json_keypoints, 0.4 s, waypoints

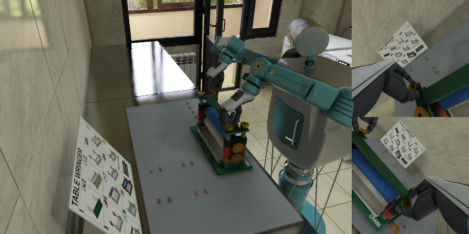R 451 -153 216, 0 0 -100, 99 15 0, 12, tips 15 27 124, 15 65 125, 6 44 68. L 511 147 217, 0 0 -100, -99 -16 0, 13, tips 15 -27 125, 15 -67 125, 7 -44 68. Base. Camera 889 865 713, -21 -84 -50, -97 25 -2
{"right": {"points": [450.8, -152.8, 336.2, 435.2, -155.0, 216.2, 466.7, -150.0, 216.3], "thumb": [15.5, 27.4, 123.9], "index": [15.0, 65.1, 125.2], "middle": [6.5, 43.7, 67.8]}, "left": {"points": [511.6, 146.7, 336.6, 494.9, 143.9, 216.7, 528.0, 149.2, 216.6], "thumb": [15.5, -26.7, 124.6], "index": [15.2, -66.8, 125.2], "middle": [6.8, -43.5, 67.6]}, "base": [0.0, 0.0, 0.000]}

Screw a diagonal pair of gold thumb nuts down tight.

{"right": {"points": [451.1, -151.9, 336.2, 441.4, -151.4, 216.2, 461.4, -151.8, 216.2], "thumb": [15.9, 40.3, 120.4], "index": [17.2, 52.5, 121.5], "middle": [6.5, 43.7, 63.8]}, "left": {"points": [512.2, 147.4, 336.2, 502.0, 147.5, 216.2, 522.0, 147.1, 216.2], "thumb": [15.5, -33.7, 122.6], "index": [16.1, -61.8, 124.2], "middle": [6.8, -44.0, 63.6]}}
